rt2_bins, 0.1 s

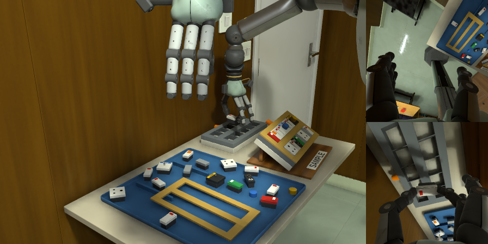R 477 -550 107, 0 2 -100, -81 59 1, 39, tips 0 -29 144, 23 78 144, 0 27 146, -23 78 144. L 419 245 456, 0 0 -100, 0 -100 0, 126, tips 0 76 145, 23 -74 147, 0 -74 147, -23 -74 147. Base. Camera 279 813 598, 27 -90 -35, -96 -28 -2

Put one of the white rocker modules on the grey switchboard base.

0 128 110 126 127 128 140 207 128 128 128 128 128 128 128 128 128 128 128 128 128 128 128 128 128 128 0 128 128 128 128 128 128 128 128 128 128 128 128 128 128 128
